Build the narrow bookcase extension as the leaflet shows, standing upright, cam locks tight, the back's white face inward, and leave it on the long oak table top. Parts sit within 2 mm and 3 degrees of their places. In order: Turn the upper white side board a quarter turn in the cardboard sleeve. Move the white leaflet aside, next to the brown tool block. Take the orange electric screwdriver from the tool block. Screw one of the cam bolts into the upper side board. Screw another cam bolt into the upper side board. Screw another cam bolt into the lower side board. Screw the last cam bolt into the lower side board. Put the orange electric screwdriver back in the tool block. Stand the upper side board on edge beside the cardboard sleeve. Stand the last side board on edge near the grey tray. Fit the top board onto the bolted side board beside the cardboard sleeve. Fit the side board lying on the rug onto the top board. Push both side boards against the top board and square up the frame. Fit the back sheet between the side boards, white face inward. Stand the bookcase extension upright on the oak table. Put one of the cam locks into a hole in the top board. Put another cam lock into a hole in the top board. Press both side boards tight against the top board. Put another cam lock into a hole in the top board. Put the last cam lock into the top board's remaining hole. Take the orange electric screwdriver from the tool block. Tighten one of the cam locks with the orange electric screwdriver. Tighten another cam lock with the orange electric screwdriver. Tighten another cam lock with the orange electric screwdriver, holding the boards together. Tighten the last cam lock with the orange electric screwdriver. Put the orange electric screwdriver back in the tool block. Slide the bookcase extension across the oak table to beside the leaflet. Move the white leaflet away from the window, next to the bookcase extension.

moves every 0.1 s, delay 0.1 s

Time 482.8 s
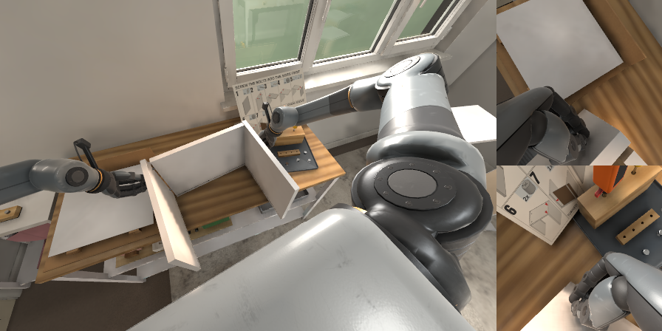C555 R509654383421559486550576541000t516543621i524554625m506552625r487556621e581551330 L413631325564559550564424509000t516454620i524448624m506449624r487451620e379538231 E471555

Lt501498499i500504499m500502499r500499500
Lt500505501i500500501m500501500r500497501
Lt500505501m500501500
Li500501500
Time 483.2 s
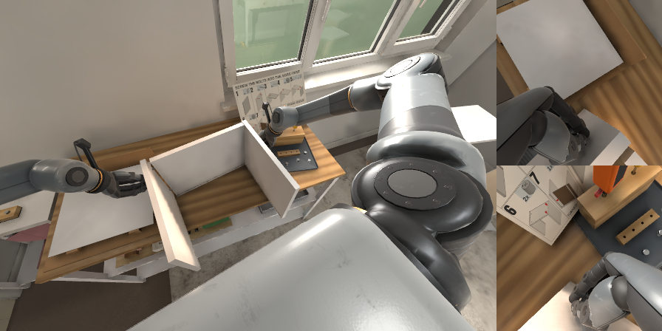C555 R509654383421559486550576541000t516544621i524554625m506552625r487556621e581551330 L413631325564559550564424509000t516455620i524446626m506449625r487450620e380538231 E471555

Rt500505498i500494498m500497498r500499499 Lt499503501i500501499
Rt502517492i499487494m500494496r500497499 Lt501490496i499509496m500504498r500502499
Rt504526486i499481491m500491495r500496498 Lt502480490i499514493m500507496r500503498
Rt503519491i499486494m500493497r500498499 Lt501487494i499509496m500505497r500502499
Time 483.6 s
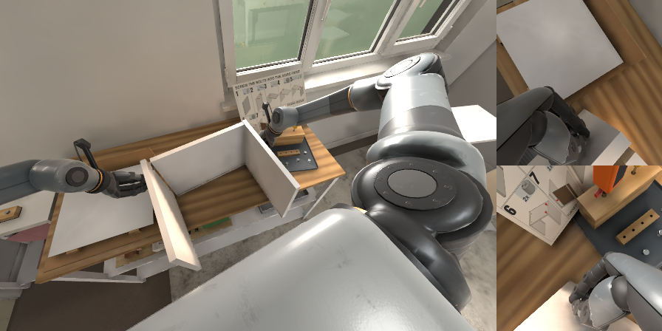C555 R509654383421559486550576541000t516546620i524552625m506552624r487554620e581551330 L413631325564559550564424509000t516456620i524448625m506449625r487450620e379538231 E471555

Rt503514495i499489496m500495498r500499500 Lt500497498i500503499m500502499r500499500
Rt503508497i499492497m500496498r500501501 Lt500505501i500498501m500499500r500498501
Rt502504500i499494498m500497499r500502501 Lt499506501r500498501
Rt501500501i500496499m500498499 Lt499505501
Ri500495498
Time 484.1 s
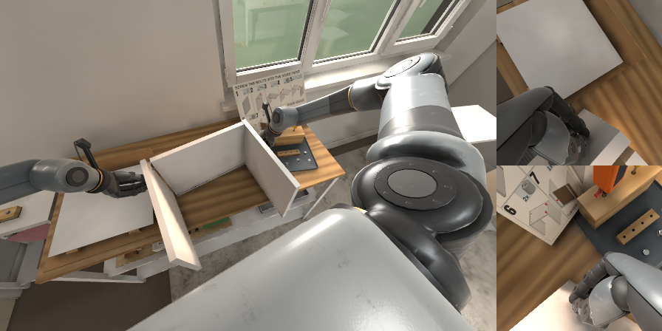C555 R509654383421559486550576541000t516546621i524553625m506552625r487553620e581551330 L413631325564559550564424509000t516456619i524446625m506448625r487450620e379538231 E471555

Rt501501500
Rt501503499i499493497 Lt501490496i499508496m500504498r500501499
Rt502504499i499492497 Lt502479490i499516493m500508496r500503499
Rt502505498m500497498 Lt503475487i499517491m500509495r500503498
Rt502506498i499491497 Lt502484492i499511495m500506497r500501500
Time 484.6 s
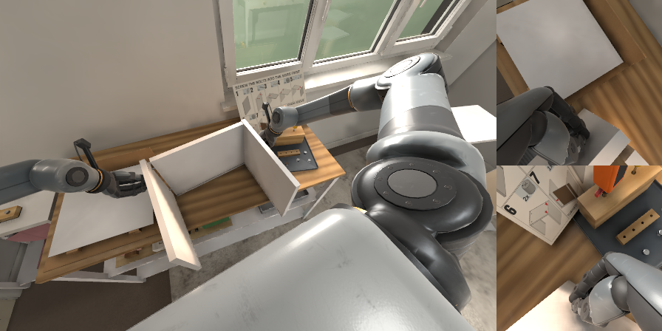C555 R508654383421559486550576541000t516546622i524554625m506553625r487554620e581551330 L413631325564559550564424509000t515454618i524449624m506449625r487451620e379538231 E471555

Rt502507498m500496498 Lt501492496i500506498m500504498
Rt502507498 Lt500500499i500501500m500502499r500498501
Rt501499500i500496498m500499499r500501500 Lt499508502i500497502m500500501r500498501
Rt500497500i500497498 Lr500498501
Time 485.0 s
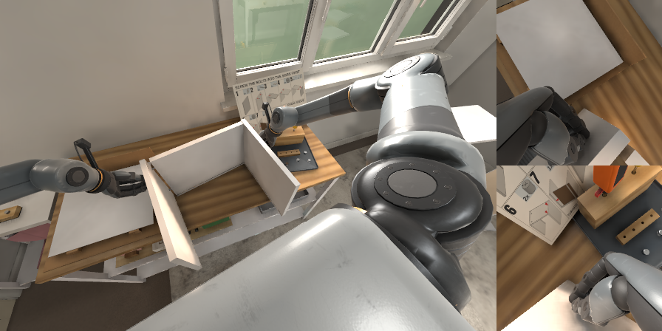C555 R508654383421559486550576541000t516547622i524554626m506553625r487554620e581551330 L413631325564559550564424509000t515455618i524448625m506448625r487451620e379538231 E471555

Ri500497499m500499499
Li500501499
Rm500499500r500501500 Lt500494497i499508496m500503498r500501499
Rt500498501 Lt502481491i499515493m500507496r500503499
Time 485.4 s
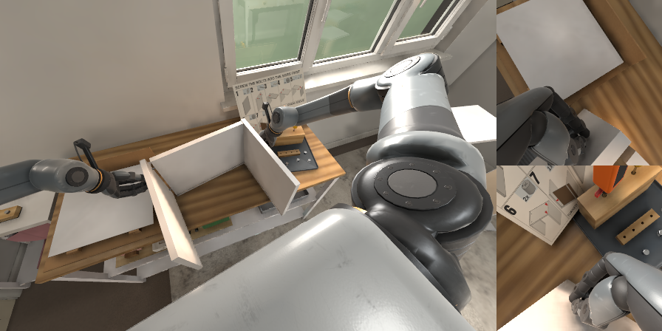C555 R509654383421559486550576541000t516546621i524555625m506553625r487555620e581551330 L413631325564559550564424509000t515458619i524447626m506448626r487449621e380538231 E471555

Lt503474485i499518490m500509494r500504498
Rt500498500 Lt502481490i499513494m500507496r500502499
Rt500498500i500498499r500501500 Lt499517503i500495502m500499500r500497501
Lt500514504i501493503m500499501
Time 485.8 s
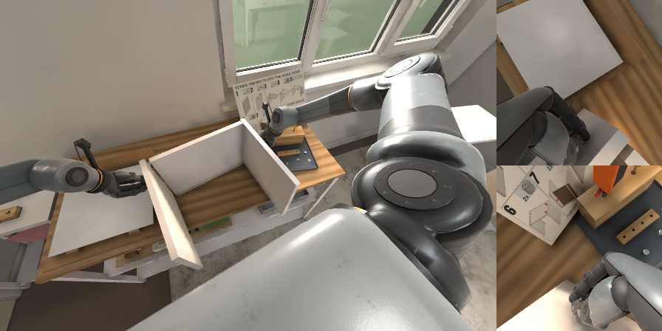C555 R508654383421559486550576541000t516545621i524554625m506553625r487556620e581551330 L413631325564559550564424509000t513454617i524452623m506447625r487453619e379538231 E471555

hold
Lt499511503
Rr500501500 Lt500508502m500501500
Lt500507502i500501499
Lt501506502m500501499
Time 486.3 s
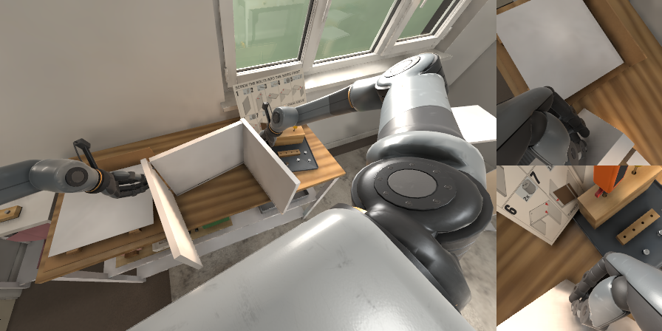C555 R509654383421559486550576541000t516544621i524554625m506552625r487557620e581551330 L412631325564559550564424509001t514463620i524445626m506447626r487449621e380538231 E471555

Lt501507502
Rr500501500 Lt502498500i499508498m500504498
Lt503484494i499515494m500508496
Lt504473488i498520490m500511494
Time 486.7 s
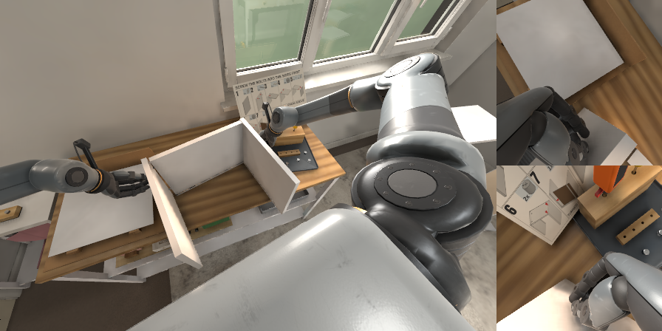C555 R509654383421559486550576541000t516544621i524554625m506552625r486558620e581551330 L412631325564559550564424509001t515465620i524447625m506448625r487449621e380538231 E471555

Rm500499499 Lm500508495
Rt500498500r500501500 Lt503485493i499512494m500505497
Lt502493498i499508497m500502499
Lt501500500i500503499m500501500
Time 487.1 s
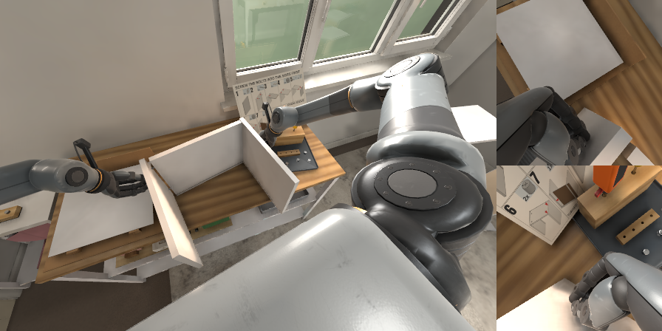C555 R508654383421559486550576541000t516544621i524554625m506552624r486559620e581551330 L413631325564559550564424509000t515458618i524452623m506452623r487449621e379538231 E471555

L501501500t500508503i500499501m500498501
Ri500499500r500501500 Lt500510503i500498501m500498501
Rt499498501 Li500498501
Lt501498499i500505498m500502499
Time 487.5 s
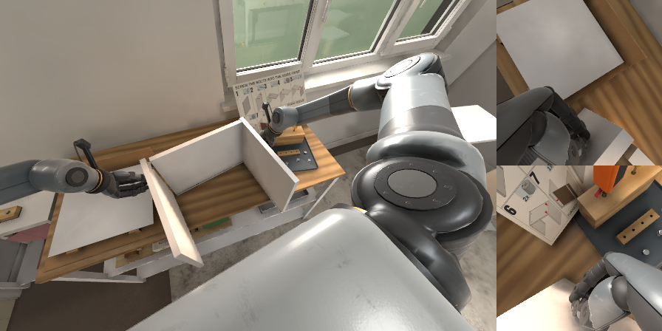C555 R509654383421559486550576541000t516544620i524554625m506552624r486560620e581551330 L413631325564559550564424509000t516460620i524450625m506450624r487449621e380538231 E471555

Rt501509497i499492497m500496498r500499500 Lt502483492i499513493m500506496
Rt502521490i499485493m500493496r500498499 Lt504475488i499518491m500509495
Rt502517492i499488494m500494497 Lt503480490i499514492m500507496
Rt502511496i499491496m500496498r500499500 Lt502489496i499509496m500504498
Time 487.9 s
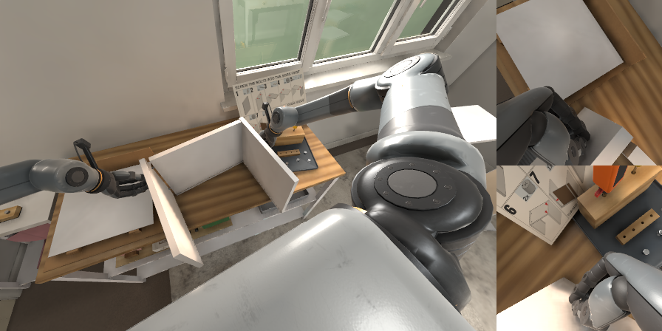C555 R508654383421559486550576541000t516546620i524553625m506552624r486559620e581551330 L413631325564559550564424509000t515458618i524452623m506451623r487449621e379538231 E471555

Rt502505499i500494498m500497499r500501501 Lt501498499i500505498m500502499
Rt501500501i500496499m500498499r500502501 Lt501505501i500500501m500499500
Rt501500501i500496499m500499499r500501500 Lt500512503i500497502m500498502
Rm500498499 Lm500498501
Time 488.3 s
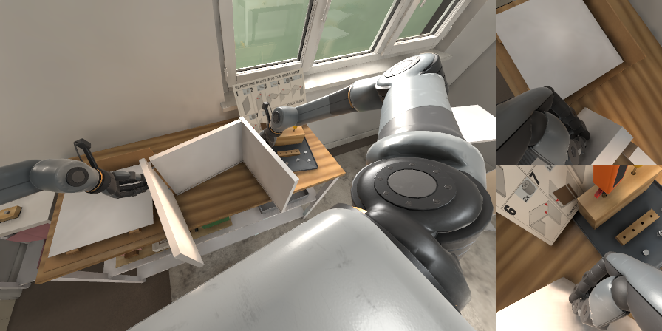C555 R509654383421559486550576541000t516546621i524554625m506552624r486560621e581551330 L413631325564559550564424509000t515459618i524450625m506450624r487449621e379538231 E471555

Lt501500500i500504498m500501499
Rt501502500i499494498 Lt502485494i499512494m500506496
Rr500501500 Lt503475488i499516491m500509495
Lt503477489
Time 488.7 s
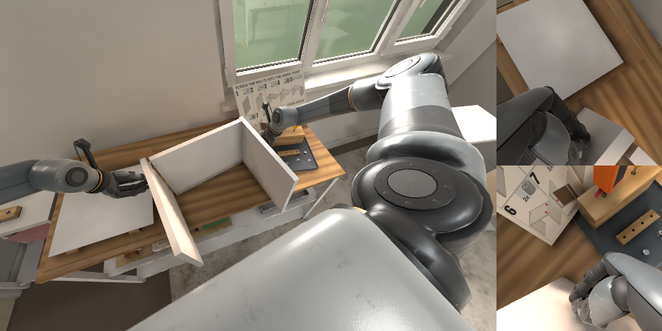C555 R509654383421559486550576541000t516546621i524554625m506553625r486560620e581551330 L413631325564559550564424509000t515461619i523454623m506452623r487449621e379538231 E471555

Lt503485493i499508495m500505498
Rt501502500i499493498 Lt503493498i500506497m500503499
Rt501503500 Lt503495499i500505498
Rt501504499i499492497 Lt503493499i499507497
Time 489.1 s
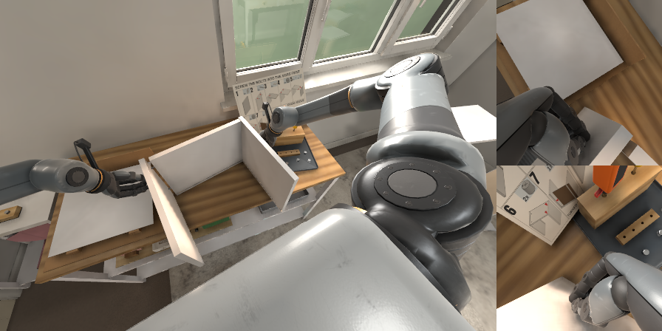C555 R509654383421559486550576541000t516546622i524554626m506553625r486561620e581551330 L413631325564559550564424509000t515458618i524452624m506451624r487449621e379538231 E471555

Rt501505498i499491496m500496498 Lt503492498i499509496m500504498
Rt502506498 Lt503491497i499510495
Rt502507497i499490496 Lt503490496i499511495m500505497
Rt502504499i499492498m500497499 Lt503489496
Rt501501500i499494498 Lt503488496i499512495m500506497
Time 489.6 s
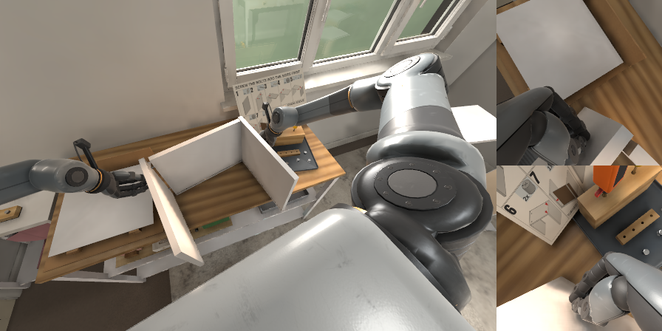C555 R509654383421559486550576541000t516547622i524554625m506553625r486561620e581551330 L413631325564559550564424509000t515457619i524451624m506451624r487449621e379538231 E471555

Lt503489496i499511495m500505497
Lt502497499i499507497m500503499
Rt501503499i499493497 Lt501504501i500502499m500501499
Rt501504498i499492497m500497498 Lt501511503i500499501m500499501
Rt502505498i499491497 Li500499500m500499500
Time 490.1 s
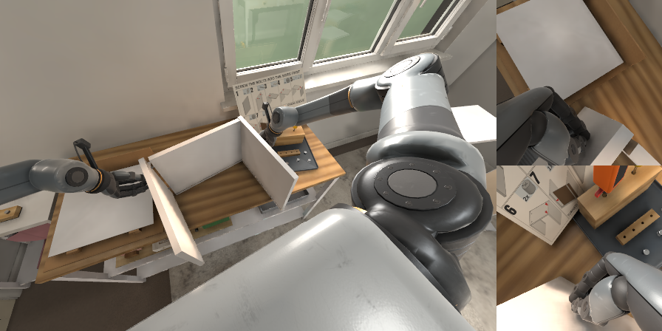C555 R509654383421559486550576541000t516546622i524554625m506553625r486561620e581551330 L413631325564559550564424509000t516457619i524450624m506450624r487449621e380538231 E471555

Rt502506498 Lt500507502i500501500m500501500
Rt501502500i499494498m500498499 Lt501492497i499509496m500505498
Lt503479490i499516492m500508495
Rt501503499i499493497 Lt503477489i499517491m500508495
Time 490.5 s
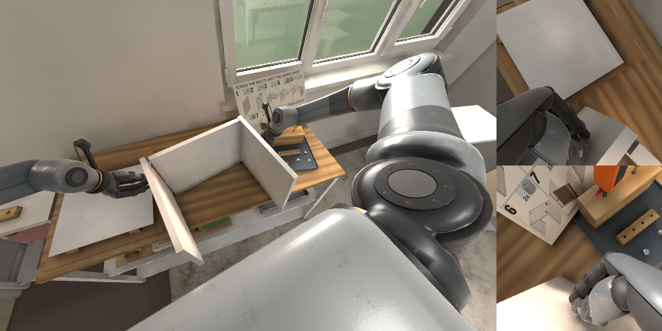C555 R509654383421559486550576541000t516546622i524554626m506553625r486561620e581551330 L413631325564559550564424509000t516461620i524450625m506451624r487449621e380538231 E471555

Rt501504498i499492497m500497498 Lt503484492i499512493m500505496
Rt502505498 Lt502493496i499508496m500503498
Rt502506498i499491497m500496498 Lt502493497
Rt502507498 Lt504481491i499516492m500507496
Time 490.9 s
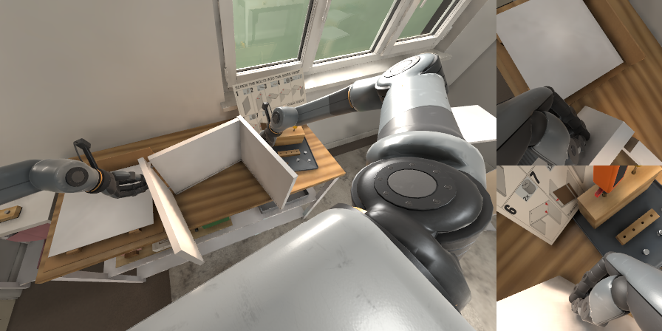C555 R508654383421559486550576541000t516546622i524554625m506553625r486561620e581551330 L413631325564559550564424509000t516456618i524451624m506451623r487449621e380538231 E471555

Rt502508497i499490496 Li499517492m500508496
Rt502509497m500496498
Ri499489496 Lt505481491i499517491
Rt502504499i499492498m500497499
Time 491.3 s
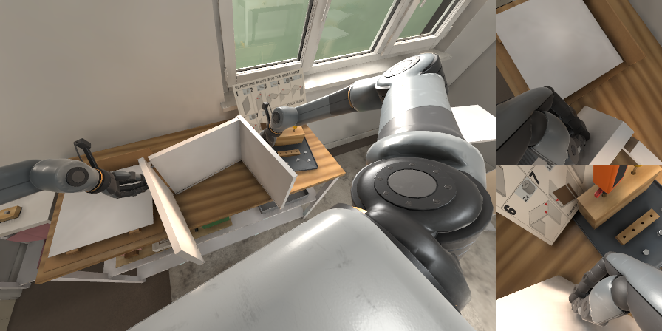C555 R508654383421559486550576541000t516547622i524554625m506553625r486561620e581551330 L413631325564559550564424509000t515456618i524451624m506451623r487449621e379538231 E471555

Rt501501500i499494498 L499501500
R503501502 L496502498500499500500t505480491i499517491
R507500506t501501500r500501500 L492504496
R504497511500498500500t501503499 L491509499500499500500
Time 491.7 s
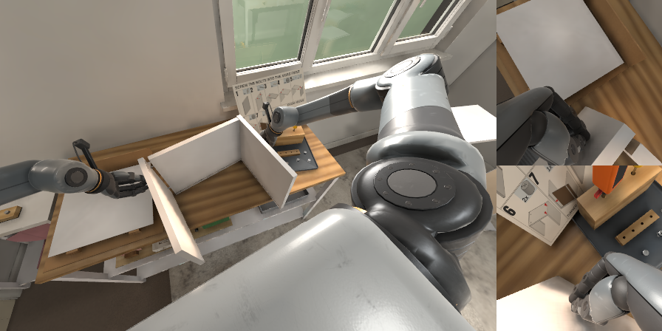C555 R509654383421559485550576541000t516545622i524554626m506552625r486561620e581551330 L412631324563559550564424509000t515456619i524451624m506451624r487449621e379538231 E471555

R497494514500495500500i499493498 L493515505500498500500t505480490
R492492515500494500500t501505498 L495519509500497500500
R490492516500494500500i499492497m500497498 L496520510500497500500e503506513
R489491516500494500500t502505498 L496519510500497500500
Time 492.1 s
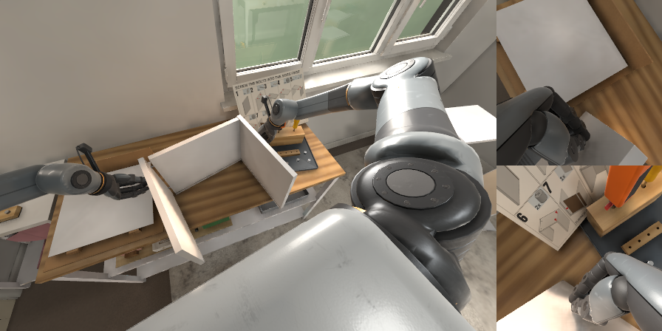C555 R508651389422559480547576544000t516546622i524554626m506552625r486561620e580553330 L409637327562559552564424511000t515455619i524451624m506451624r487449621e379541233 E471555

R490491515500494500500t501501500i500495498m500498499r500501500 L496518509500497500500
R491491514501495500500t501500500i500496498 L496517508500497500500t505482491i499516492m500507496
R492493511501496500500i500496499 L497515507500497500500t503489495i499511495m500505497
R495496507500497500500t501500500i500497499 L498510504t502497498i499507497m500502498
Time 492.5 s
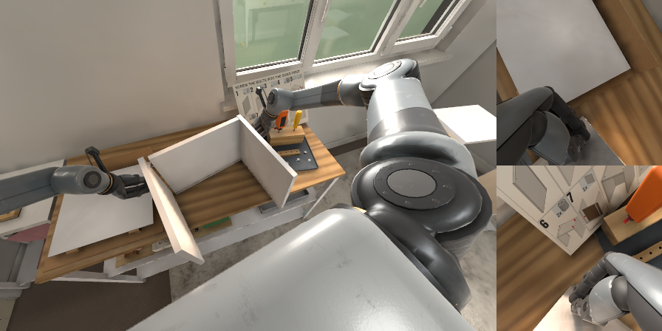C555 R504647395424560474543576549000t516545623i524554625m506552625r486562620e575555333 L407644331560559555563423514000t515455619i524451624m506451624r487449621e381545238 E471555

Ri500496499r500501500 Lt501505501i500502499m500501500
Rm500499499 Lt500511503i500498501m500498501
Ri500497499 L500500499
Lt500508502
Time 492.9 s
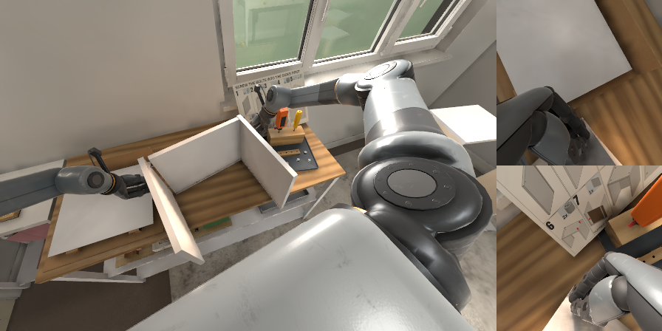C555 R503646396425559472542576549000t516544623i524554626m506552625r486563620e573555333 L407646332559559555563423515000t516461620i524449625m506450624r487449621e381547240 E471555

Rt500500499r500501500 Lt500501500i500503499m500501500
Lt502486495i499511495m500505497
Lt504474488i499518491m500509495
Lt504474487i499516491m500508495
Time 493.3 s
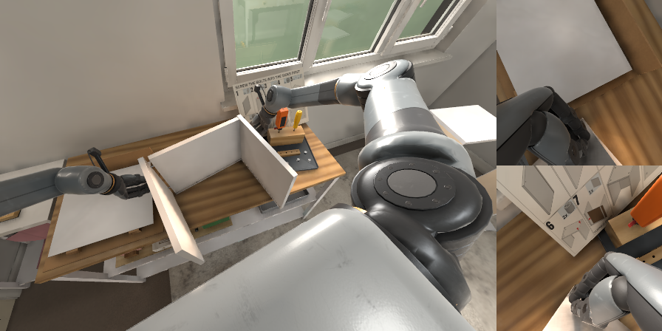C555 R503646396425560472542576549000t516544622i524554626m506552625r486564620e573555333 L407646332559559555563423515000t516460620i524452624m506451624r487449621e381547240 E471555

R501501501m500499500r500501500 Lt504482492i499512494m500505497
Lt503491496i499507496m500503498
Rt500499500 Lt502499499i500503499m500501500
Ri500498499 Lt500507502i500498501m500498501
Rr500501500 Lt500509502i500497501
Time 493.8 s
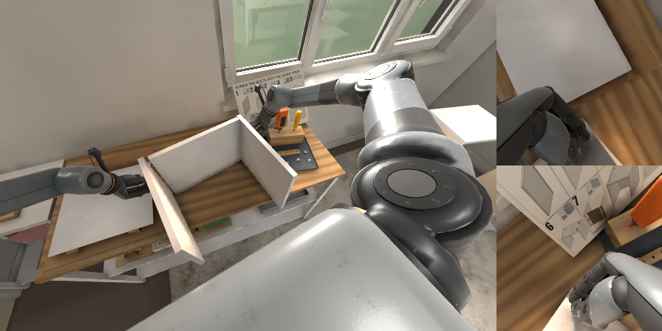C555 R503646397425559472542576549000t516544622i524553625m506552625r486565620e573555333 L407646332559559555563423515000t515458619i524451624m506451623r487449621e381547240 E471555

R499501499 L500501501i500498501m500498501
R496501497 L501501505t501501501i500501500m500501500
R494501496 L504501508t502487496i499510496m500505498
R494501497r500501500 L507501508t504475489i499518491m500509495
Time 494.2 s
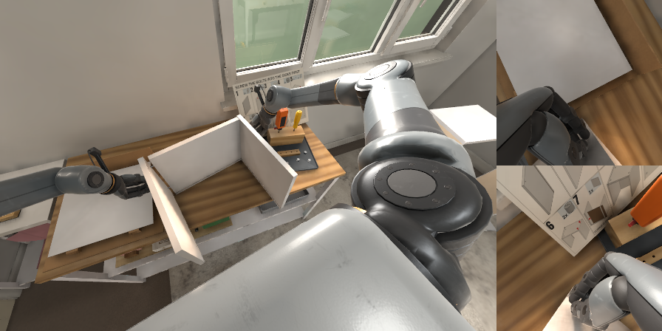C555 R503646396424559472542576549000t516543622i524553625m506552625r486566620e573555334 L407646332559559555563423515000t515463620i524448625m506449625r487449621e381547240 E471555

R495502497 L510501507t504476488i499517491m500508495
R494502496t500504499i500496499m500498499 L511501507t504481491i499515492m500507496
R493502494t502516493i499488495m500494497r500498500 L512501507t503489495i499514494m500509496r500503500
R491502493t504526486i498481491m500490495r500497499 L512502508t503493498i499511496m500508498
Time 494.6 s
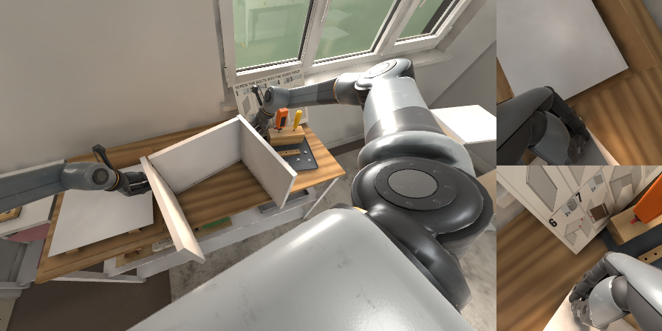C555 R501646395424560473542576549000t516545621i524554625m506552625r486567620e572555334 L409646335559559555563424515000t515456618i524451624m506451624r487449621e382547243 E471555

R490503493t504525485i498480490m500490494r500496499 L514502509t502498500i499509497m500507498
R488504492t504520489i499483492m500490495 L517502510t502502502i499506498m500505499
R486504491t504515493i499486494m500491496r500499500 L518502511t502507504i500504499m500503500
Rt503510496i499488495m500492497 Lt502506503i500505498
